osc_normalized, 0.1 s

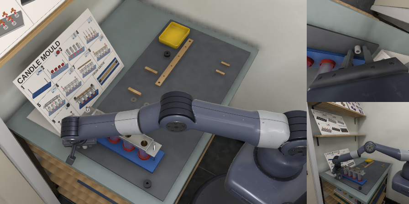R 648 341 31, 18 -19 -97, 73 69 0, 32. Base. Camera 102 642 1166, 34 -44 -83, -79 -62 1

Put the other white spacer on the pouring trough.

[-0.001, 0.002, -0.003, 0.000, 0.000, 0.000, 0.42, 0.000, 0.000, 0.000]
